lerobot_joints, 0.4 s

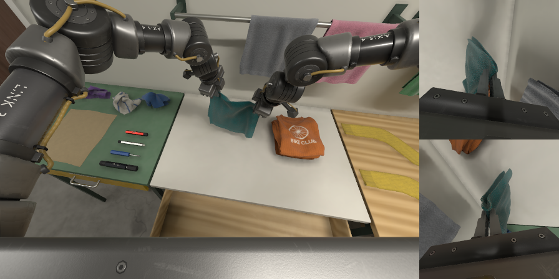R joints 107 29 -115 113 -60 -26 104, 598 -184 1113, 55 6 -83, -77 41 -48, 5. L joints 103 0 -116 71 -48 0 48, 681 -31 1113, 42 -25 -87, 77 -41 48, 5. Torso joints 870. Base. Head 0 54. Camera 123 0 1556, 58 0 -81, 0 -100 0
{"right_j1.pos": 106.9, "right_j2.pos": 28.6, "right_j3.pos": -115.4, "right_j4.pos": 113.4, "right_j5.pos": -60.1, "right_j6.pos": -25.8, "right_j7.pos": 104.4, "right_grip.pos": 5, "left_j1.pos": 103.2, "left_j2.pos": -0.5, "left_j3.pos": -115.7, "left_j4.pos": 71.4, "left_j5.pos": -48.4, "left_j6.pos": 0.2, "left_j7.pos": 48.2, "left_grip.pos": 5, "t1.pos": 870.3, "forward.pos": 0.0, "left.pos": 0.0, "turn_left.pos": 0.0, "pan.pos": 0.0, "tilt.pos": 54.4}

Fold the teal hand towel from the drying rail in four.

{"right_j1.pos": 102.9, "right_j2.pos": 28.9, "right_j3.pos": -116.2, "right_j4.pos": 112.1, "right_j5.pos": -57.7, "right_j6.pos": -29.1, "right_j7.pos": 102.1, "right_grip.pos": 0, "left_j1.pos": 100.0, "left_j2.pos": -0.9, "left_j3.pos": -117.0, "left_j4.pos": 69.7, "left_j5.pos": -46.4, "left_j6.pos": -1.3, "left_j7.pos": 46.8, "left_grip.pos": 0, "t1.pos": 870.3, "forward.pos": -0.2, "left.pos": 0.0, "turn_left.pos": 0.0, "pan.pos": 0.0, "tilt.pos": 54.4}
